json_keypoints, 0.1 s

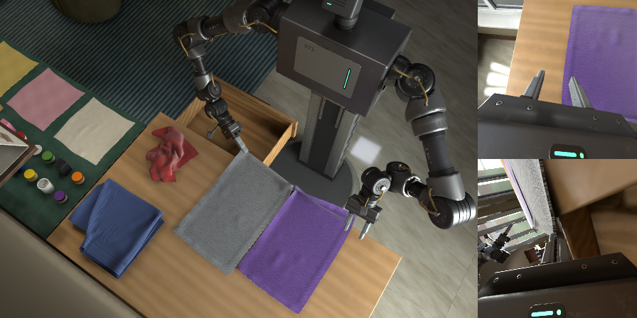R 292 -207 818, 27 84 -47, -14 -45 -88, 3. L 402 327 939, 60 12 -79, -7 -98 -19, 49. Base. Camera 1019 309 2482, -36 -27 -89, -56 83 -3
{"right": {"points": [260.3, -308.6, 873.8, 293.8, -202.3, 827.7, 290.6, -212.4, 807.7]}, "left": {"points": [329.7, 313.2, 1033.9, 400.0, 293.3, 932.7, 404.5, 360.7, 946.0]}, "base": [0.0, 0.0, 0.000]}

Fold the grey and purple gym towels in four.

{"right": {"points": [263.8, -305.3, 873.8, 295.7, -199.2, 826.5, 293.0, -208.2, 808.8]}, "left": {"points": [331.6, 311.8, 1034.9, 401.8, 291.5, 933.7, 406.6, 358.9, 946.9]}, "base": [0.0, 0.0, -0.016]}
